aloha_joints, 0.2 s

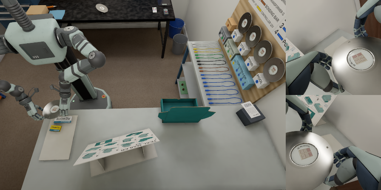R joints 118 23 35 130 21 39 -7, 429 -69 970, -3 28 -96, 99 12 0, 45, tips 3 9 104, 17 68 106, 3 64 105, -11 60 102. L joints 99 36 61 130 44 44 -11, 425 63 969, -2 -28 -96, -100 10 -1, 59, tips 3 -2 103, 17 -75 105, 4 -73 105, -10 -69 102. Torso joints 830. Base. Camera 924 506 1874, -49 9 -86, 18 98 0
[1.734, 0.635, 1.068, 2.267, 0.761, 0.768, -0.199, 0.73, 0.003, -0.002, 0.103, 0.017, -0.075, 0.105, 0.004, -0.073, 0.105, -0.010, -0.069, 0.102, 2.056, 0.409, 0.619, 2.262, 0.367, 0.681, -0.128, 0.56, 0.003, 0.009, 0.104, 0.017, 0.068, 0.106, 0.003, 0.064, 0.105, -0.011, 0.060, 0.102, 0.830, 0.000, 0.000, 0.000]

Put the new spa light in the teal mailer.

[1.736, 0.628, 1.071, 2.269, 0.766, 0.768, -0.182, 0.69, 0.013, -0.005, 0.104, 0.018, -0.073, 0.105, 0.004, -0.074, 0.105, -0.010, -0.069, 0.102, 2.058, 0.397, 0.629, 2.263, 0.375, 0.682, -0.104, 0.37, 0.013, 0.014, 0.105, 0.018, 0.066, 0.106, 0.003, 0.064, 0.105, -0.011, 0.060, 0.103, 0.830, 0.000, 0.003, 0.000]
